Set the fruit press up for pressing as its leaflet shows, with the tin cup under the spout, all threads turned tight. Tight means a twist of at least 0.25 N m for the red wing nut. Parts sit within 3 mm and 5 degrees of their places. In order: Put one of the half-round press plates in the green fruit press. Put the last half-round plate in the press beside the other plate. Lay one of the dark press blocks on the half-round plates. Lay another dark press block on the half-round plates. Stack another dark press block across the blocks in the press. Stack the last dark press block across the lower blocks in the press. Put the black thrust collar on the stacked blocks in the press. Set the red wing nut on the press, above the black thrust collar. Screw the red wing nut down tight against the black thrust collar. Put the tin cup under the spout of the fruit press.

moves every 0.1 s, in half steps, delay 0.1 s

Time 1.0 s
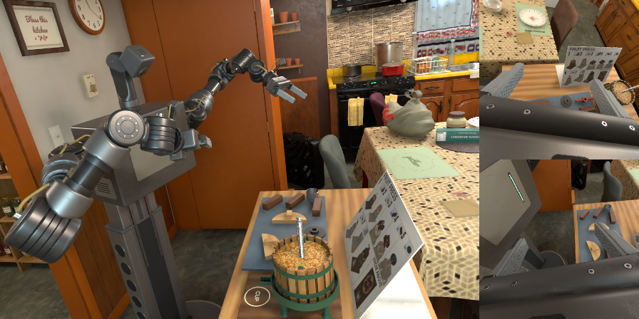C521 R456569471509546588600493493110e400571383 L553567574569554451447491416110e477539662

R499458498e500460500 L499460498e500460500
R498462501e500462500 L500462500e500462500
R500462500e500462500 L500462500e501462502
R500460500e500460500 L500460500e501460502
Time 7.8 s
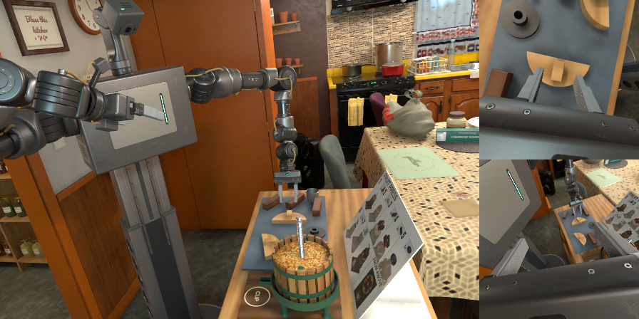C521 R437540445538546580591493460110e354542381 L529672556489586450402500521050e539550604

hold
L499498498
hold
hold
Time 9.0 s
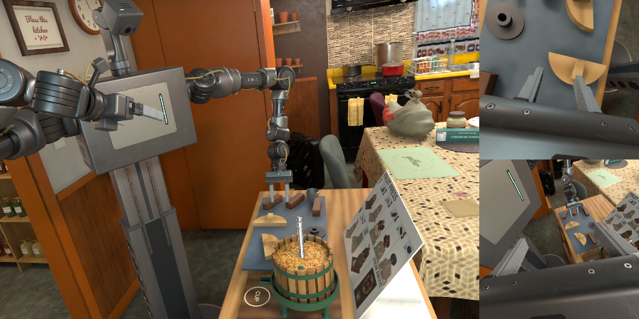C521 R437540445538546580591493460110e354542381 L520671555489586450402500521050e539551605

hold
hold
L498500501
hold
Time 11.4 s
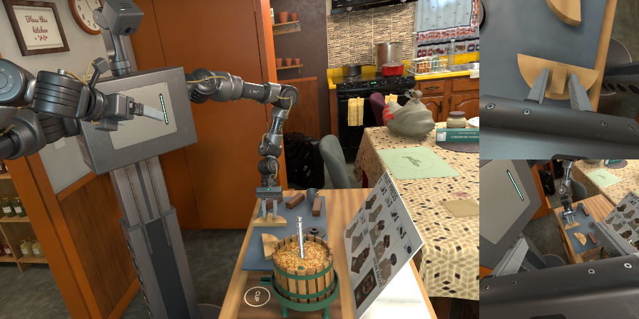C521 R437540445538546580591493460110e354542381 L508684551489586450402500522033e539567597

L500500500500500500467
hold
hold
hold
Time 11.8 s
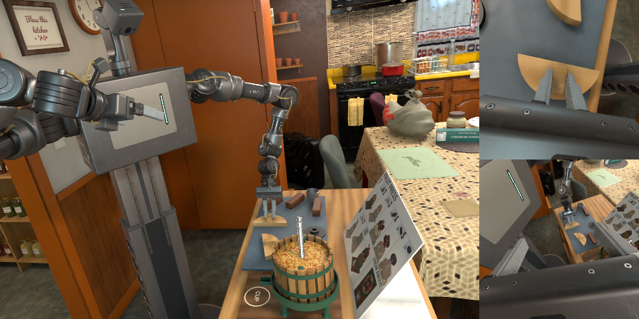C521 R437540445538546580591493460110e354542381 L508684551489586450402500522021e539567597

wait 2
L499480503
L498458501499498503500
L487444484501494511500
L473442462503490519500
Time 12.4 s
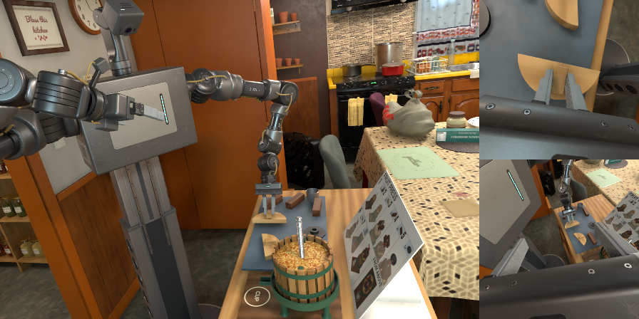C521 R437540445538546580591493460110e354542381 L507677550487585450402497520021e539562600

L461448439505486527500
L455460427508484532500
L451466420511482533500
L451468420515482533500
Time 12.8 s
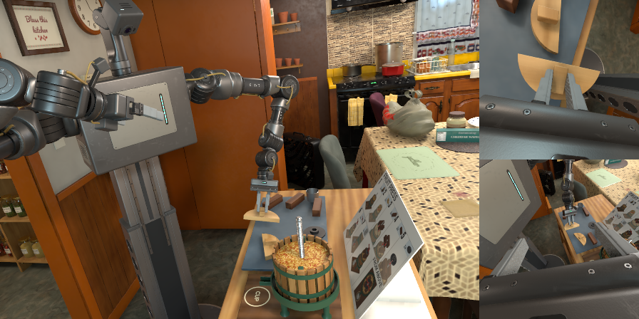C521 R437540445538546580591493460110e354542381 L498668536475584452403476508021e541560598

L451468420517482532500e523518445
L454470420520482530500
L456472417524482528500
L458476416526484525500
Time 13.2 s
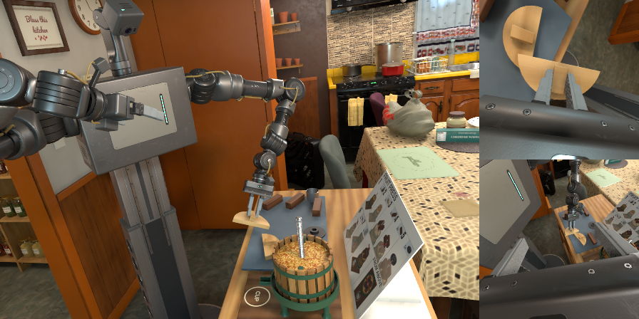C521 R437540445538546580591493460110e354542381 L489663522464584459409458493021e545563589

L464482419529484521500
L471484418532482517500
L478486424534480509500
L483486425535480502500
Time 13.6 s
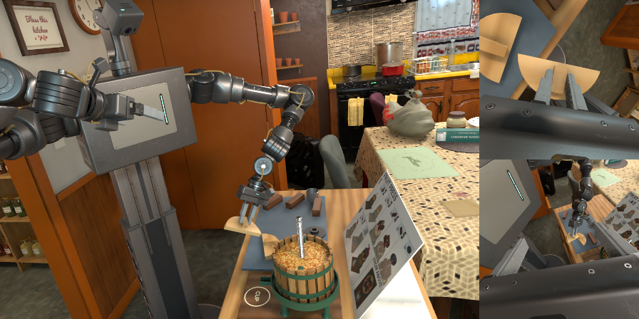C521 R437540445538546580591493460110e354542381 L482659503457586474419450470021e550569561

L492486429533478498500
L502482431533478494500
L509478435529478487500e488470371
L514476436526476482500e483460373
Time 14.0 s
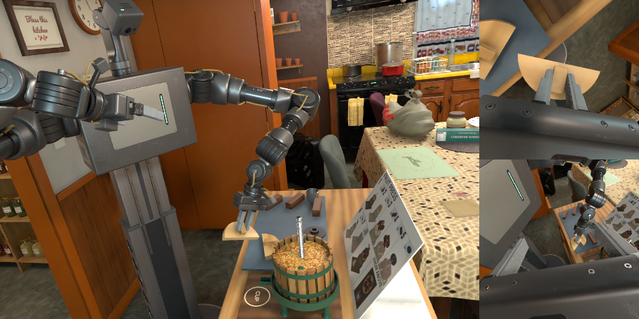C521 R437540445538546580591493460110e354542381 L482655489464592488423463448021e549566535

L520472440525474478500e478458385
L525470444521474475500e474460399
L528466447516474474500e469458408
L531464447512476471500e469454415
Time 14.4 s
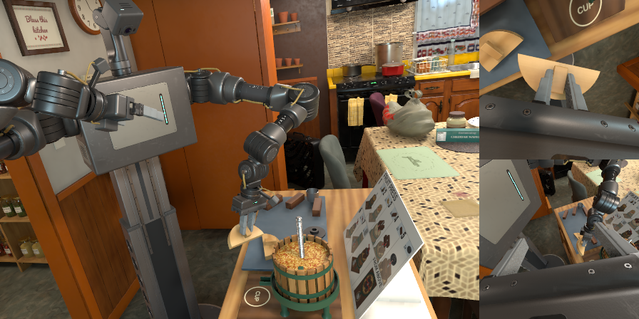C521 R437540445538546580591493460110e354542381 L486650478479598496429482432021e546559518

L534460448507474469500e465452421
L535458450504474469500e464448426
L536458452502474470500e461436430
L536458452499476469500e452420426
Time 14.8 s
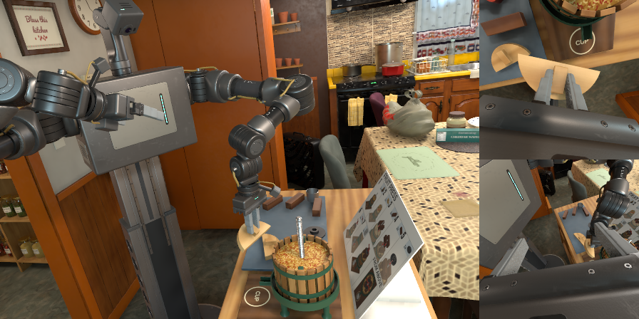C521 R437540445538546580591493460110e354542381 L494641466503600499442501418021e537546498

Re498500501 L537458454495476469500e449420432
L535462455493476470500e447430442
L535466455489476470500e442442445
L537468454486478469500e445458452
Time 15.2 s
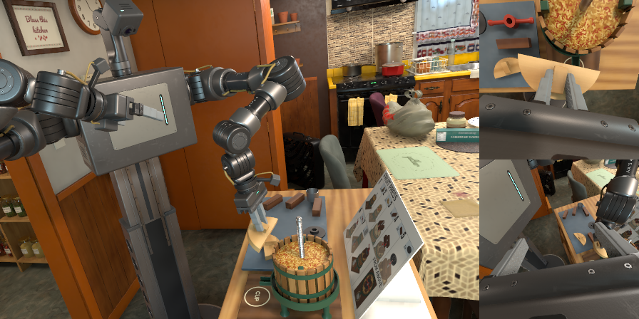C521 R437540445538546580591493460110e354542381 L501634458522597497456508410021e529534488

L535478455484478470500e445474455
L532492458485478472500e443484456
L533504460484482474500e447498460
L531514465484486479500e462516470
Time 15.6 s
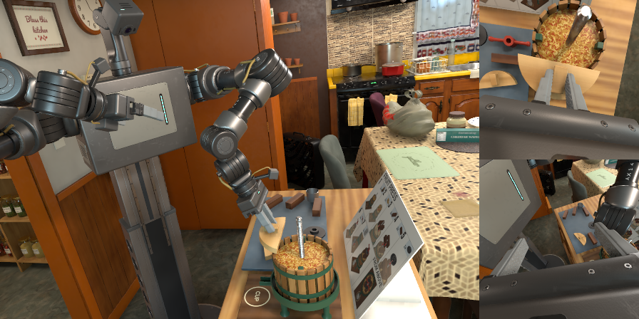C521 R437540445538546580591493460110e354541381 L509631447545589492474504404021e515528476

L530522475488490486500e480526483
L526522484493494490500
L517516493
hold
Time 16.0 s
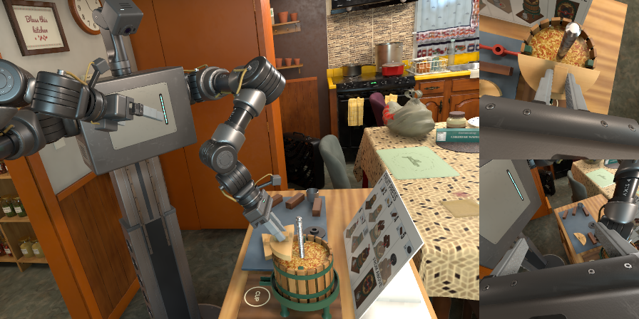C521 R437540445538546580591493460110e354542381 L514635444552585489479500402021e512532474

hold
hold
L498498501
hold
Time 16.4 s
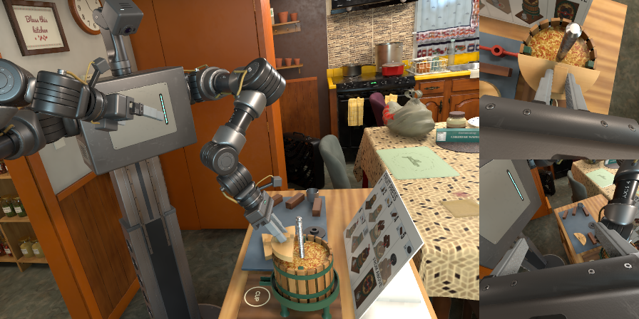C521 R437540445538546580591493460110e354542381 L514635444552585489479500402021e512533474

hold
L498498501
hold
L498498501
hold
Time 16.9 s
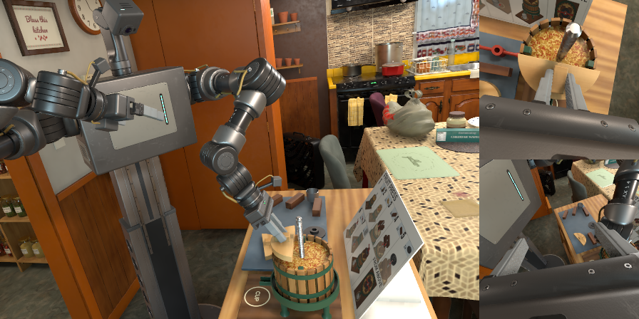C521 R437540445538546580591493460110e354542381 L514635444552585489479501402021e512532474

hold
L509506500
L513512500498500501500
L513516500
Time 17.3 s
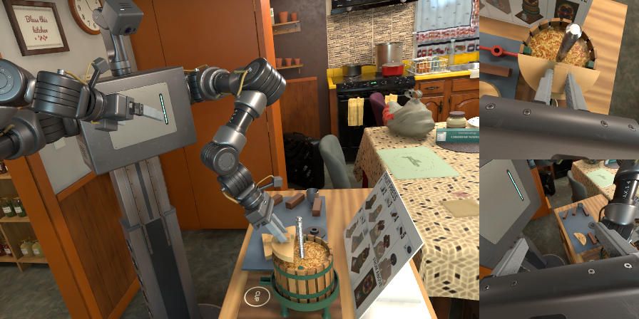C521 R437540445538546580591493460110e354542381 L515637444552585489479500402021e513533474

L511518499
L506520499
L500522500
L498522501
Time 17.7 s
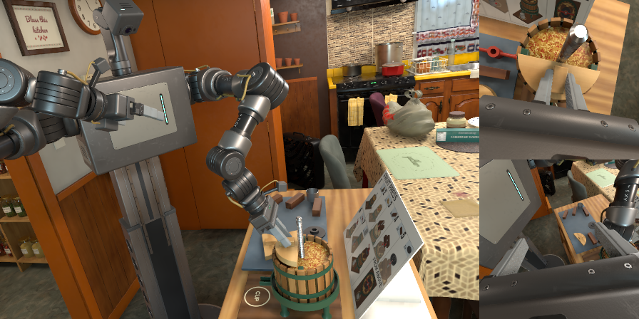C521 R437540445538546580591493460110e354542381 L517641443551585489479500402021e514537475

L498522501
L500520500
L500516500
hold
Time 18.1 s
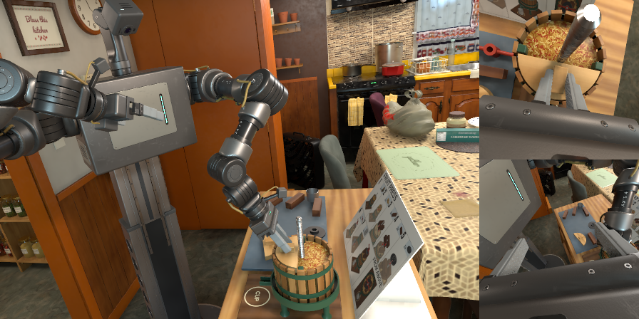C521 R437540445538546580591493460110e354542381 L516645443551585489479500402021e513540474

hold
L500502500500500500517
hold
hold
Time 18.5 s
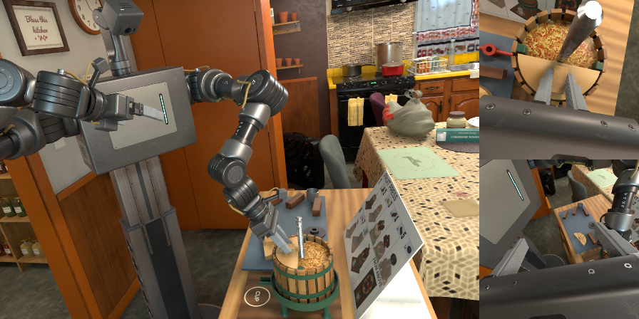C521 R437540445538546580591493460110e354542381 L516645443551585489479500402035e513541474

hold
L499496503
L493482504
L489466508501500502512
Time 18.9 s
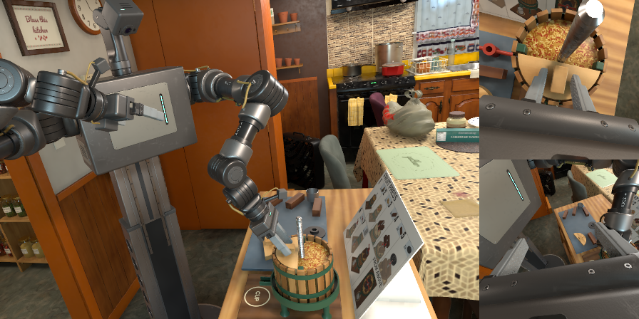C521 R437540445538546580591493460110e354542381 L516644444551585489479500402038e513540474

L485458528502498508500
L487462552504496516500
L491484577504492525500e564466552
L496506590506490533500
